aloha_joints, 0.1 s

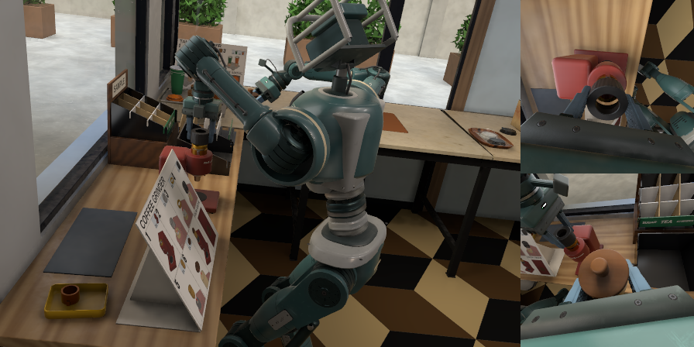R joints -15 96 23 129 103 -43 -6, 431 -244 306, 55 54 -64, 70 -71 0, 57. L joints 122 1 -123 82 -51 68 173, 462 -29 239, 0 -1 -100, -94 -33 0, 59. Torso joints 366. Base. Camera -373 1207 794, 40 -82 -41, -87 -48 11
[2.126, 0.024, -2.139, 1.427, -0.889, 1.185, 3.013, 0.54, -0.261, 1.672, 0.398, 2.248, 1.805, -0.745, -0.099, 0.52, 0.366, 0.000, 0.000, 0.000]

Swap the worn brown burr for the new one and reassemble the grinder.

[2.110, 0.016, -2.159, 1.434, -0.899, 1.153, 3.017, 0.41, -0.260, 1.671, 0.398, 2.249, 1.804, -0.747, -0.099, 0.38, 0.366, 0.000, 0.000, 0.000]
